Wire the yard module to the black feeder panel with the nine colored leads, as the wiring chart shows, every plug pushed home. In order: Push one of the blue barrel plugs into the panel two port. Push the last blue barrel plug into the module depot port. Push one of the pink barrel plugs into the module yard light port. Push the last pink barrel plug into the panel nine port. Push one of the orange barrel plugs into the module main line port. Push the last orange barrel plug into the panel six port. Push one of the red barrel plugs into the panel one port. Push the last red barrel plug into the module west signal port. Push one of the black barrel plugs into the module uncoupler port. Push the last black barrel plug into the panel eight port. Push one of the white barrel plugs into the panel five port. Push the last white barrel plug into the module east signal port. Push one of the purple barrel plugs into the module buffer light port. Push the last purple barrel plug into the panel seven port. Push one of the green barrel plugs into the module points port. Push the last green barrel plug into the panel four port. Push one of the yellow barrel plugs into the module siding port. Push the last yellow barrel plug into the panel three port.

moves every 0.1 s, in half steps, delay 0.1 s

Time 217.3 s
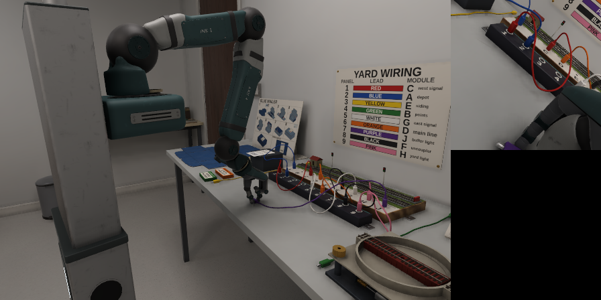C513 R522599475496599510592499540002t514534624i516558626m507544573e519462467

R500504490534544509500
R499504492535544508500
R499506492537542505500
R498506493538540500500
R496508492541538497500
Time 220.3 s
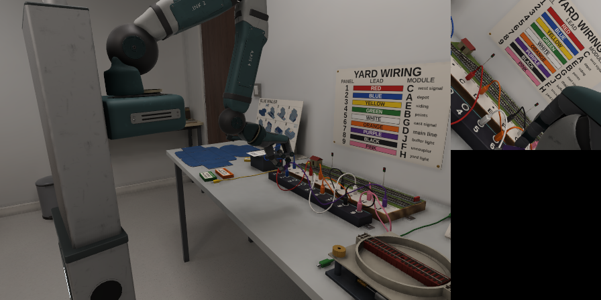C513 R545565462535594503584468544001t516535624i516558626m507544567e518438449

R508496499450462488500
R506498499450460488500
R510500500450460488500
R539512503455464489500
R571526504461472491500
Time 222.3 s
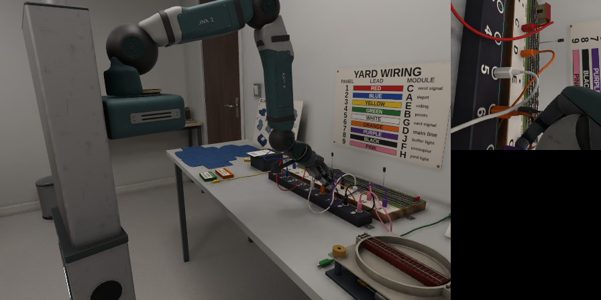C513 R582584462555577468554496584001t516535625i516558626m507544566e526455449

R504512495
R501512498
R500510500
R499510502500500500500
R495508503t500507498i501493498m500500501
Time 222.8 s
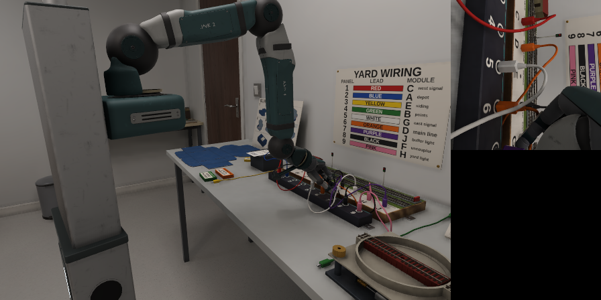C513 R583587461558575469555492583001t516535625i516558626m507544567e527460448

Rt500508498i501492498
Rt501509497i502491497m500500499
Rt501510497i502490497m500501498
Ri502489496m500500497
R497504500t501510497m500500497
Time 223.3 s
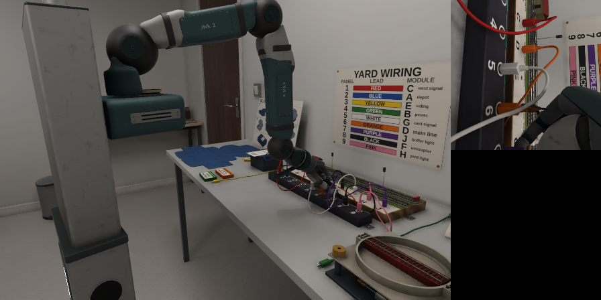C513 R582587462558575469555491583000t515536624i516558626m507544566e527460449

R497504500500500500500t502512496i502487495m500500498
R498506499t502515495i503484494
R497508497501502498500
R497510497504502498500t502515495
R497510497m500501499
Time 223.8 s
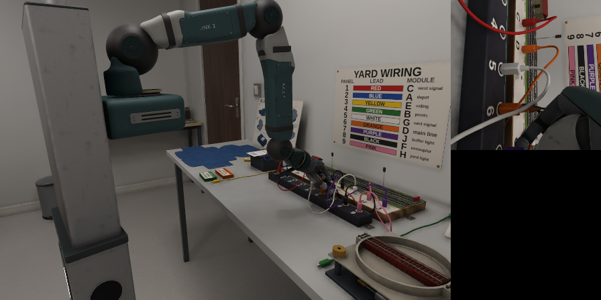C513 R582588462559575469556490583000t515536624i516558626m507545564e527461449

R497508497
R497508497500500500500
R498506499
hold
hold
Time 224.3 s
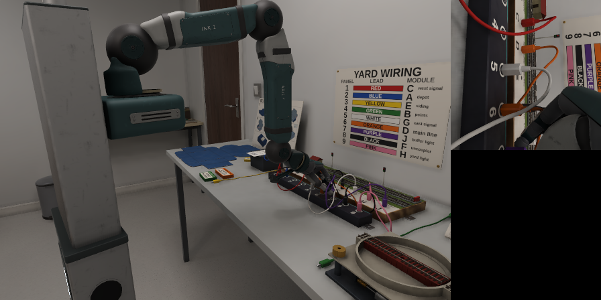C513 R582588462559575470556488582000t514537624i517558626m507546563e528462449

R500506497504504498500t503518494i502481493
R499508494509506495500t503521492i503478491
R501508496508506496500
hold
R500506497500500500500
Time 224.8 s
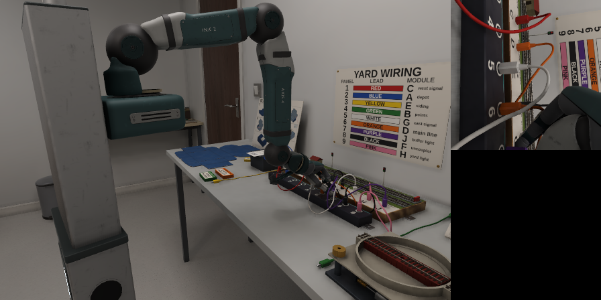C513 R582589461561575472558483580000t513537624i516558626m507546563e528464448

R498506499
hold
R498506499502500501500
R497510497507504498500
R498512496512506492500
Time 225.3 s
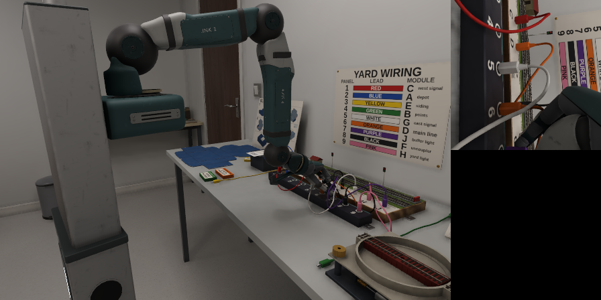C513 R582589461561574473558481579000t513538624i517558626m507546563e528464448

R498514496511506493500
R497516497508504496500
R497516497507502495500
R497518497507504495500
hold
